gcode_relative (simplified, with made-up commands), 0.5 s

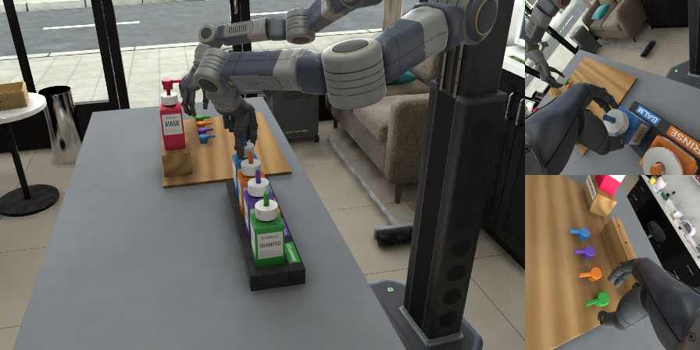R 495 -526 58, 0 0 -100, 74 68 0, 53, tips 15 13 124, 24 81 125, 6 81 125, -10 40 66, -22 39 59. L 462 10 149, 0 1 -100, 50 87 1, 47, tips 15 -15 124, 24 -78 125, 6 -77 125, -10 -41 59, -22 -40 53. Base. Camera 683 1043 627, -22 -86 -46, -96 26 -3

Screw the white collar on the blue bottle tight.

T2 G91 G1 X-0.2 Y0.3 Z-0.4 A-0.1 B-0.1 C43.9 S48.3
T2 M100 (ring) 0.1 0.2 6.7
T2 M100 (little) 0.6 1.8 1.8
